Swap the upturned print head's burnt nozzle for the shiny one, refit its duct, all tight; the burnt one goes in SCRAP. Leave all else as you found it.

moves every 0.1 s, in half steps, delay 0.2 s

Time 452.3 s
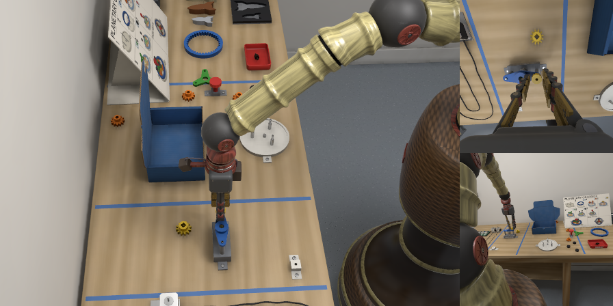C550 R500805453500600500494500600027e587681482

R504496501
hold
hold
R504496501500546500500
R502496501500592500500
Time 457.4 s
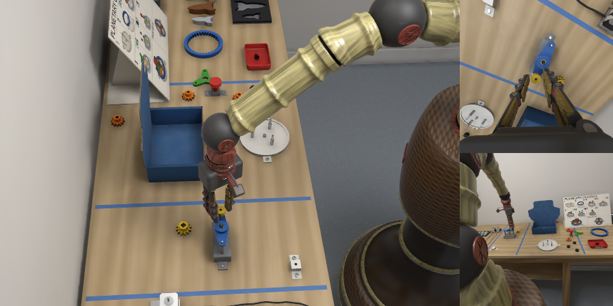C550 R500806453500600500426500433033e587682482

R504496501500396500500
R501496503500396500500
R501496503500394500500
R502496501500394500500
R502496501500396500500
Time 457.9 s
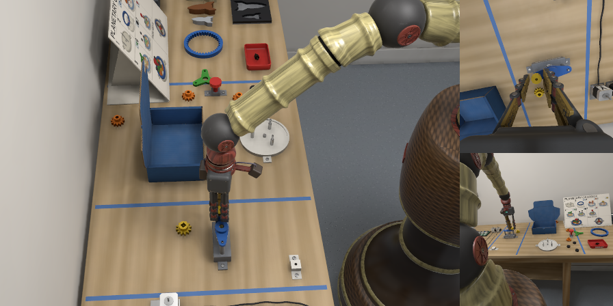C550 R500806453500600500510500401033e587682482

R502496501498400499481
R502496501498424499500
R504496501499452502500
R504496501499476502500
hold
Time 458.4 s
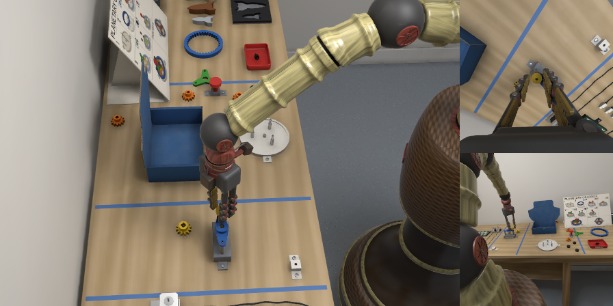C550 R500806453500600500573499431032e586682482

hold
hold
hold
hold
R501496503500544500500
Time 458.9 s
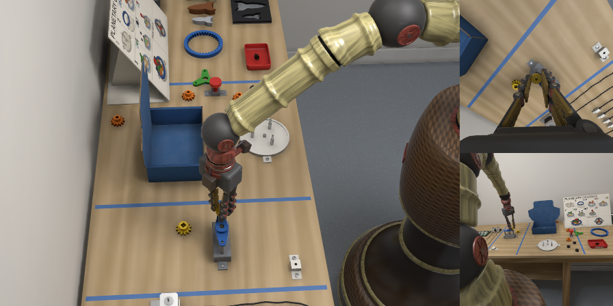C550 R500806453500600500577500436023e587682482

R501496503500586500500
R501496503500606500500
R502496501500608500500
R502496501500610500500
R502496501500610500500
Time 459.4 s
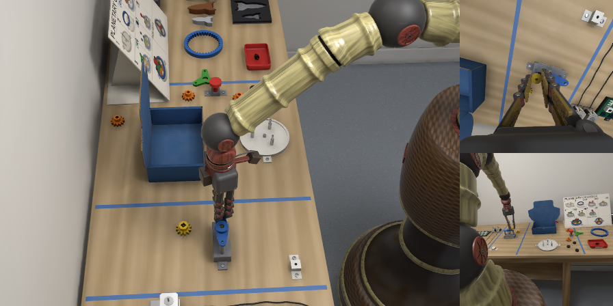C550 R500806453500600500521500402022e587682482

R502494501500608500500
R502494501501608498500
R502494501501608498500
R502494501500610500500
R502494501502610501500
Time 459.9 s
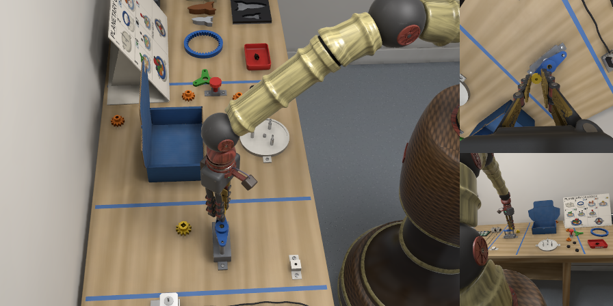C550 R500806453500600500431500428022e587682482

R502494501502608501500
R502494501502608501500
R500494500500610500500
R500494500500612500500
R499494502500612500500
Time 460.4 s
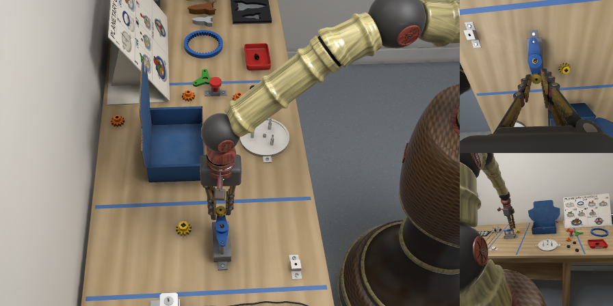C550 R501806453500600500401500515023e587682482

R501496503502612501500
R501496503501604503500
R502496501499568502500
R503496503499530502500
hold
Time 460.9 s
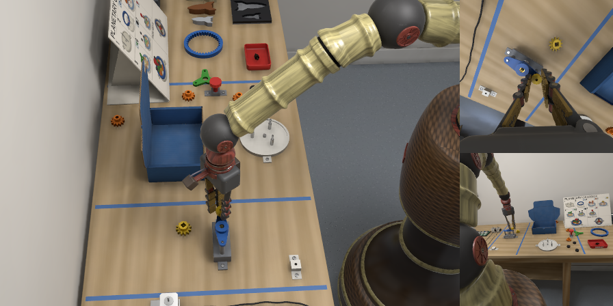C550 R500806453500600500446500584023e587682482

R501496503500504500500
hold
R501496503500502500515
hold
hold
hold
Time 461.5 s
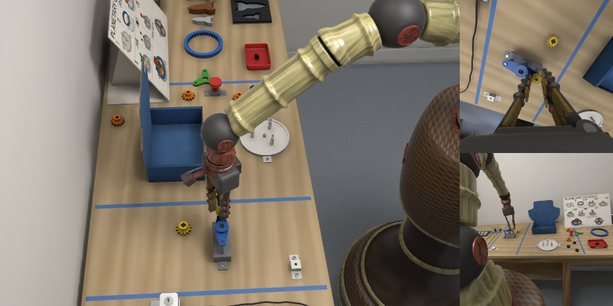C550 R500806453500600500449500586022e587682482

hold
hold
R504496499
hold
R504492501
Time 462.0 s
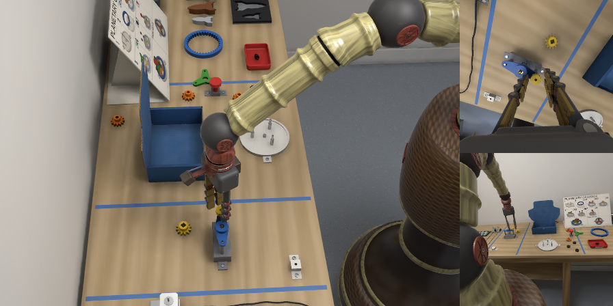C550 R500806453500600500449500586038e587682482

R504470501499500502500
R508448503494498504522
R522444503478494514500
R537458509464492524540
R547468512457490532500
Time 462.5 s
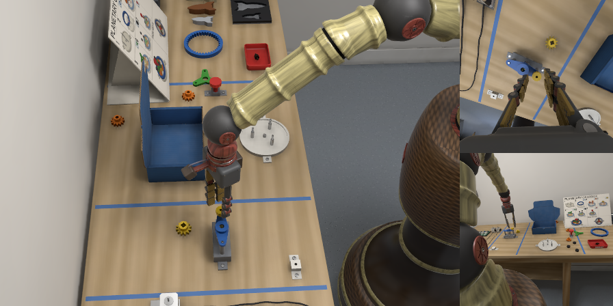C550 R501798453496600493448503585038e592674485

R546472514459490534540
R544476513465492534540
R542476514471492534540
R541476516478492535535
R543472517483494537500
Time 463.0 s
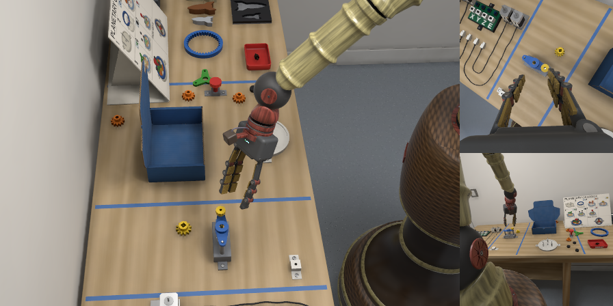C550 R512792455470587461438513577063e610661498

R545470516487496538500e575504522
R540472514488498536500
R531482513489498532500
R521488507492498523500
hold
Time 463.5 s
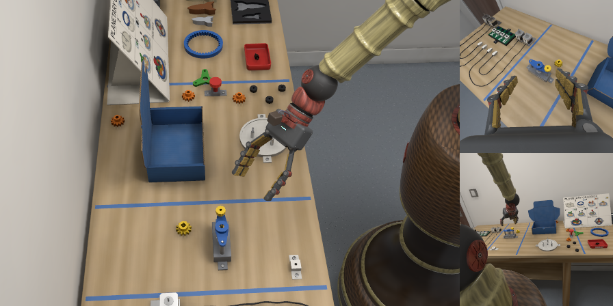C550 R522785459447567449433502574090e632664505

hold
hold
hold
hold
hold
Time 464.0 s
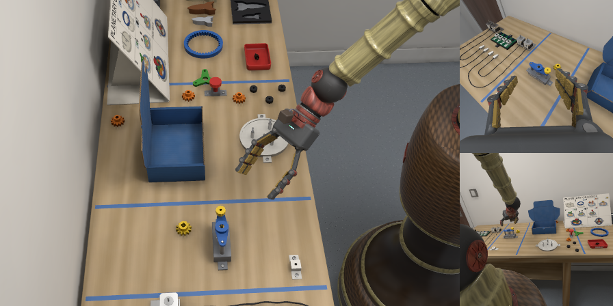C550 R523785459444564448432500573090e635666506

hold
hold
hold
hold
hold
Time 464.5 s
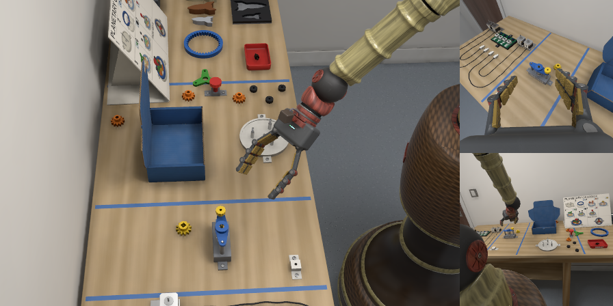C550 R523785459444564448432500573090e635666506

hold
hold
hold
hold
hold
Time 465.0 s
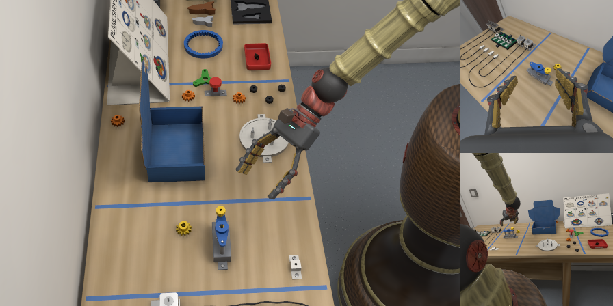C550 R523785459444564448432500573090e635666506

hold
hold
hold
hold
hold
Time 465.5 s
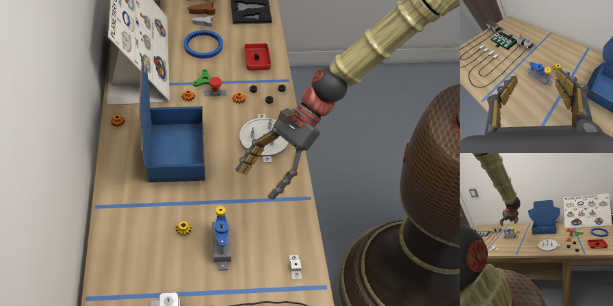C550 R523785459444564448432500573090e635666506

done
